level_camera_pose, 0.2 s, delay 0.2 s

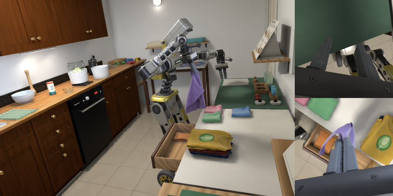R 249 305 1331, 32 95 5, 41 -9 -91, 2. L 586 510 1851, 5 96 -29, -79 -14 -60, 40. Base. Camera 1501, -4 31 95, 99 14 0
R562576583532595505541491409002 L646628713505596471421486440040 B500500500

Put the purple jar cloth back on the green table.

R562576583532595505541491409005 B500500613
